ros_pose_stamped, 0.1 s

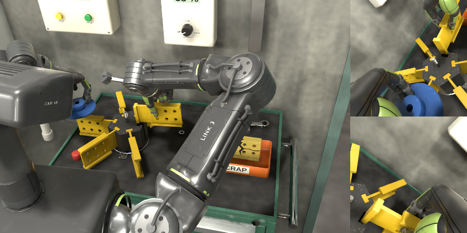R 522 -97 1103, 5 -3 -100, 99 -10 6, 0, tips 14 37 124, 23 51 126, 5 53 125, -11 43 55, -22 42 51. L 487 133 1137, 0 0 -100, -83 56 0, 39, tips 15 -20 124, 24 -74 125, 6 -74 125, -10 -43 56, -22 -42 51. Base. Camera -324 -349 1762, 77 18 -62, 18 -98 -6
right_pose: {position: {x: 0.5217, y: -0.0970, z: 1.1033}, orientation: {x: 0.742, y: 0.669, z: 0.009, w: 0.031}}
right_gripper: {position: 0.0003}
right_thumb: {thumb_x: 0.0142, thumb_y: 0.0368, thumb_z: 0.1240}
right_index: {index_x: 0.0230, index_y: 0.0513, index_z: 0.1257}
right_middle: {middle_x: 0.0054, middle_y: 0.0529, middle_z: 0.1249}
right_ring: {ring_x: -0.0105, ring_y: 0.0432, ring_z: 0.0555}
right_little: {little_x: -0.0221, little_y: 0.0417, little_z: 0.0507}
left_pose: {position: {x: 0.4867, y: 0.1326, z: 1.1374}, orientation: {x: 0.472, y: -0.882, z: 0.002, w: 0.000}}
left_gripper: {position: 0.0386}
left_thumb: {thumb_x: 0.0151, thumb_y: -0.0201, thumb_z: 0.1241}
left_index: {index_x: 0.0239, index_y: -0.0736, index_z: 0.1250}
left_middle: {middle_x: 0.0057, middle_y: -0.0737, middle_z: 0.1251}
left_ring: {ring_x: -0.0100, ring_y: -0.0428, ring_z: 0.0560}
left_little: {little_x: -0.0218, little_y: -0.0416, little_z: 0.0511}
base: {forward: 0.0000, left: 0.0000, turn_left: 0.000}

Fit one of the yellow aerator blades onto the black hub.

right_pose: {position: {x: 0.5220, y: -0.0969, z: 1.1003}, orientation: {x: 0.751, y: 0.659, z: 0.008, w: 0.027}}
right_gripper: {position: 0.0000}
right_thumb: {thumb_x: 0.0168, thumb_y: 0.0529, thumb_z: 0.1177}
right_index: {index_x: 0.0208, index_y: 0.0415, index_z: 0.1217}
right_middle: {middle_x: 0.0053, middle_y: 0.0471, middle_z: 0.1210}
right_ring: {ring_x: -0.0103, ring_y: 0.0427, ring_z: 0.0555}
right_little: {little_x: -0.0215, little_y: 0.0413, little_z: 0.0512}
left_pose: {position: {x: 0.4866, y: 0.1325, z: 1.1378}, orientation: {x: 0.471, y: -0.882, z: 0.001, w: 0.000}}
left_gripper: {position: 0.0240}
left_thumb: {thumb_x: 0.0169, thumb_y: -0.0392, thumb_z: 0.1200}
left_index: {index_x: 0.0225, index_y: -0.0636, index_z: 0.1231}
left_middle: {middle_x: 0.0055, middle_y: -0.0642, middle_z: 0.1223}
left_ring: {ring_x: -0.0102, ring_y: -0.0430, ring_z: 0.0559}
left_little: {little_x: -0.0213, little_y: -0.0412, little_z: 0.0514}
